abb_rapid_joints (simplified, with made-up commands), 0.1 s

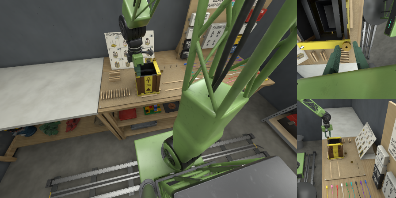R joints -16 5 132 0 43 98, 496 121 204, 0 0 -100, -99 -12 0, 35. Torso joints 546. Camera 11 177 599, 57 -15 -81, -25 -97 0
MoveAbsJ [-15.5,4.8,132.2,0.0,42.8,98.4], v10, fine, tool0;
g_MoveTo 35.0;
Set_torso [546.1];

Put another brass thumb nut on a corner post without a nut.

MoveAbsJ [-14.7,2.9,128.9,0.0,48.1,94.8], v200, fine, tool0;
